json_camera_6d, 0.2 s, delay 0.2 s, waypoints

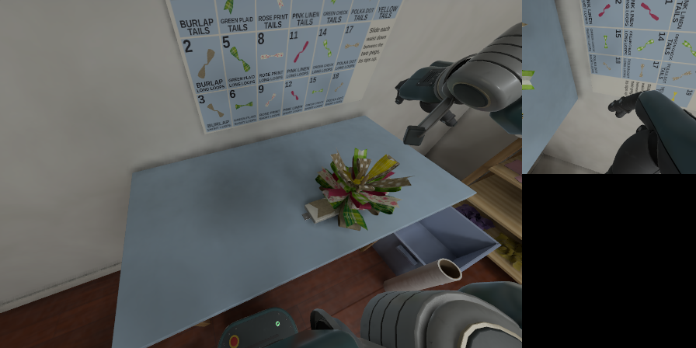R 377 -151 412, 72 17 67, -40 -69 60, 96, tips 15 -12 123, 24 106 124, 7 106 126, -10 40 66, -22 40 59. Base. Head -17 49. Camera 1411, 0 -66 -75
{"arm": {"position": [0.377, -0.151, 0.412], "rotation": [-0.567, 0.705, 0.427, -0.402, -0.689, 0.603], "gripper": 0.096, "thumb": [0.015, -0.012, 0.123], "index": [0.024, 0.106, 0.124], "middle": [0.007, 0.106, 0.126], "ring": [-0.010, 0.040, 0.066], "little": [-0.022, 0.040, 0.059]}, "base": [0.000, 0.000, 0.000], "head": [-0.301, 0.850]}

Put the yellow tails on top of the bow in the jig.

{"arm": {"position": [0.377, -0.155, 0.407], "rotation": [-0.565, 0.706, 0.428, -0.401, -0.688, 0.605], "gripper": 0.096, "thumb": [0.015, -0.011, 0.123], "index": [0.024, 0.106, 0.124], "middle": [0.007, 0.106, 0.126], "ring": [-0.010, 0.040, 0.066], "little": [-0.022, 0.040, 0.059]}, "base": [0.000, 0.000, 0.000], "head": [-0.301, 0.850]}
